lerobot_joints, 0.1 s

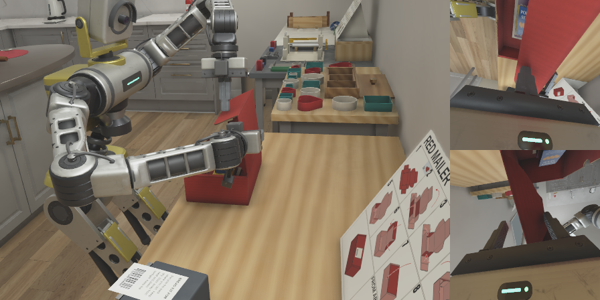R joints 67 58 -70 96 -27 57 -86, 453 -109 175, -3 98 -21, -100 -5 -9, 75. L joints 128 10 -106 90 -50 68 -16, 396 -67 235, 3 -26 -96, 100 5 2, 0. Torso joints 327. Base. Camera 678 -1076 570, -25 88 -40, 97 25 -5
{"right_j1.pos": 66.9, "right_j2.pos": 57.8, "right_j3.pos": -70.3, "right_j4.pos": 95.6, "right_j5.pos": -27.2, "right_j6.pos": 57.1, "right_j7.pos": -85.9, "right_grip.pos": 68, "left_j1.pos": 127.6, "left_j2.pos": 10.4, "left_j3.pos": -105.9, "left_j4.pos": 90.3, "left_j5.pos": -49.7, "left_j6.pos": 68.4, "left_j7.pos": -15.8, "left_grip.pos": 0, "t1.pos": 326.5, "forward.pos": 0.0, "left.pos": 0.0, "turn_left.pos": 0.0}

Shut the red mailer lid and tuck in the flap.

{"right_j1.pos": 65.9, "right_j2.pos": 58.5, "right_j3.pos": -69.6, "right_j4.pos": 93.6, "right_j5.pos": -26.5, "right_j6.pos": 59.8, "right_j7.pos": -87.6, "right_grip.pos": 70, "left_j1.pos": 127.2, "left_j2.pos": 10.4, "left_j3.pos": -106.0, "left_j4.pos": 90.3, "left_j5.pos": -49.7, "left_j6.pos": 68.4, "left_j7.pos": -16.1, "left_grip.pos": 0, "t1.pos": 326.4, "forward.pos": 0.0, "left.pos": 0.1, "turn_left.pos": 0.0}
